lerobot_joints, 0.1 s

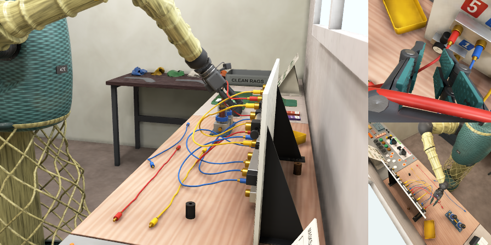R joints 112 -3 57 95 60 48 -83, 772 296 208, 62 25 -75, 37 -93 -1, 25. Torso joints 712. Camera 1089 -1113 527, -34 90 -27, 94 35 0
{"j1.pos": 112.1, "j2.pos": -2.9, "j3.pos": 56.9, "j4.pos": 95.3, "j5.pos": 60.4, "j6.pos": 47.9, "j7.pos": -83.2, "grip.pos": 23, "t1.pos": 711.5}

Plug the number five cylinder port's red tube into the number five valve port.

{"j1.pos": 111.8, "j2.pos": -1.2, "j3.pos": 56.9, "j4.pos": 99.7, "j5.pos": 55.3, "j6.pos": 43.8, "j7.pos": -85.4, "grip.pos": 23, "t1.pos": 710.2}
